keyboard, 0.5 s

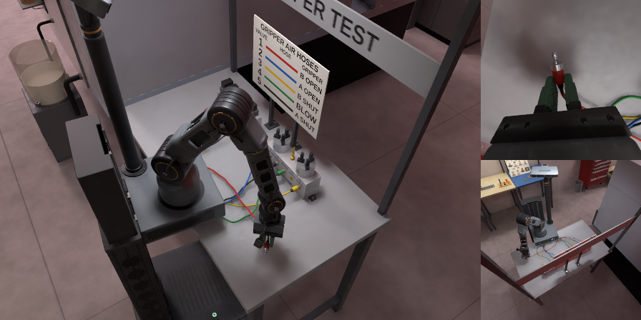R 86 1179 693, -2 98 -17, -98 1 20, 16. Base. Camera 1227, 0 75 67, 100 0 0

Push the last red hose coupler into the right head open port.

> d29 r26 w31 q20 x15
